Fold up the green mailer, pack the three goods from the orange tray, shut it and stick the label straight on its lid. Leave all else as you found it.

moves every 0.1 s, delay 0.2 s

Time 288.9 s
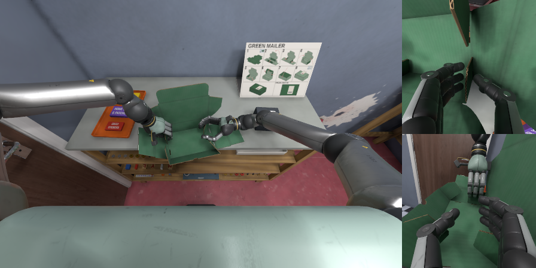C557 R504641347402507480479473594037t500473645i523526646m500527646r477528646e607593298 L457647345519597516403521490016t500517644i523483646m500483646r477483646e382551301 E500557

Lt500496500i500504500m500504500r500505500
Lt500496500i500504500m500504500r500504500
Lt500496500i500504500m500504500r500505500
Lt500496500i500504500m500504500r500505500
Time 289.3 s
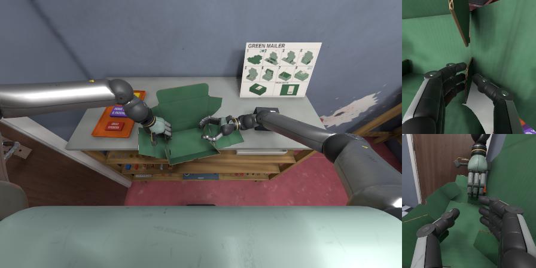C557 R504641347402506480479473594037t500473645i523526646m500527646r477528646e607593298 L457648345519597516403521490010t500515645i523487646m500487646r477488646e382551301 E500557

Lt500496500i500499500m500504500r500505500
Lt500496500i500499500m500505500r500501500
Lt500496500m500501500r500499500
Lt500493496i500505498m500504498r500506497
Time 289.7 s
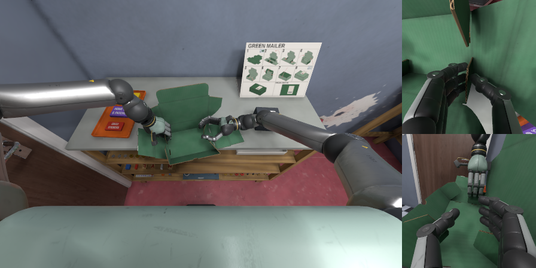C557 R504641347402506480479473594037t500473645i523526646m500527646r477528646e607593298 L457647345519597516403521490002t500510645i523490647m500491647r477492647e382551301 E500557

Lt500483490i500512496m500510495r500513495
Lt500474483i500517493m500517492r500518492
Lr500517491
Lm500516492r500517491
R501490497t500498500i500502500m500502500r500500501
R502474496t500493501i500507501m500506501r500504501 Lt500475484r500517492
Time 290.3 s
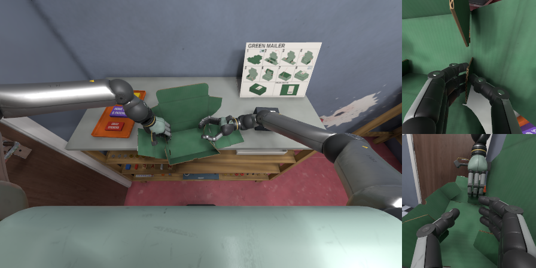C557 R504641347402506480479473594037t500473645i523526646m500527646r477528646e607593297 L457648345519597516403521490000t500507643i523491646m500493646r477494646e382551301 E500557

R505466491t500489500i500510501m500510501r500509500 L497499498
R510469483500499500500t500490500i500509500m500509500r500509499 L494499498
R516483476501499500500i500506500m500506500 L490499498
R521498472502499501500r500503500 L487500499
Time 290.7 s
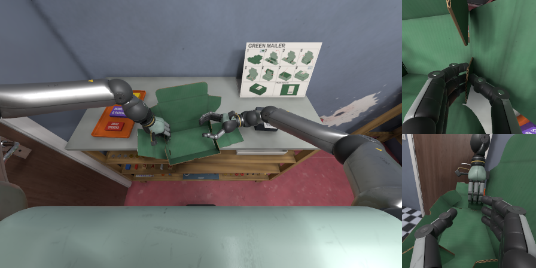C557 R506631344402507480479474594050t500466645i523533647m500533647r477533647e612590295 L456647345519597516403521490000t500507643i523492646m500493646r477494647e382551301 E500557

R516504478 L486500499
R507503490 L487500499
L488500500
L489500500
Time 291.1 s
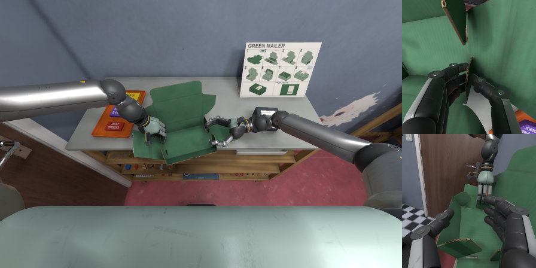C557 R512629335402506479478472594058t500461645i523537647m500537647r477538647e621588287 L451647345519597516403521490000t500507643i523492646m500493646r477494647e378551298 E500557

L493500499
hold
hold
R493511504500496500500
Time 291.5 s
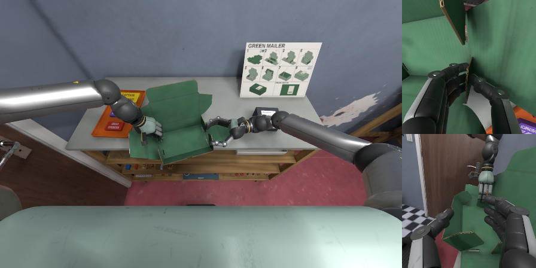C557 R513630335402506479478473594059t500461645i523537647m500537647r477538647e621588287 L447647345519597516403521490000t500507643i523492646m500493646r477494647e376551295 E500557

R487522508500494500500
R489523506500495499500
R495518503
R497508506501500500500
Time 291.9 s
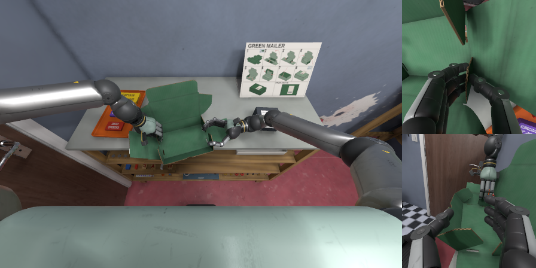C557 R509636337404506474473473592059t500461645i523537647m500537647r477538647e616590292 L447647345519597516403521490000t500507643i523491646m500493646r477494647e376551295 E500557

R497500511 L500500499
R495497515502500500500
R494497516502500500500
R494499516502500501500
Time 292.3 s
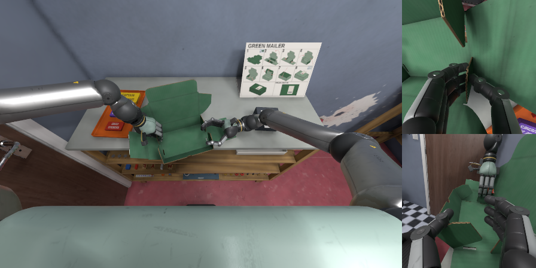C557 R508639341404506473472472592059t500461645i523537647m500537647r477538647e610590297 L447647345519597516403521490000t500507643i523491646m500493646r477495647e376551295 E500557

R495501515
R494503515
R494504514501501500500
R497503508
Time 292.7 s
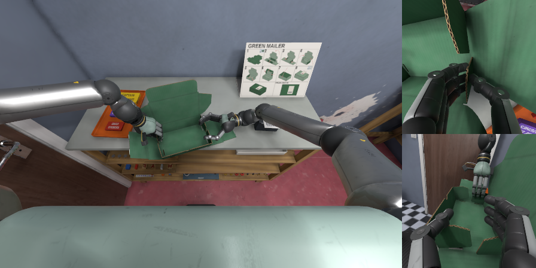C557 R506638348404506472472470591059t500461645i523537647m500537647r477538647e605589302 L447647345519597516403521490000t500507643i523491646m500493646r477494647e376551295 E500557

R499502502t500499500
hold
hold
R500504499499500500500
